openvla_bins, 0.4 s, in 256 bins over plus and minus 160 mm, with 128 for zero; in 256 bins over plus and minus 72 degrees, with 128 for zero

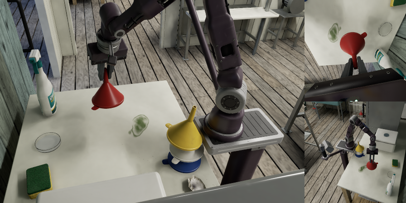R -163 -90 864, -22 51 83, -89 24 -39, 17. Camera 692, 3 -79 -61

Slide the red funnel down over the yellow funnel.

177 117 80 126 151 143 33
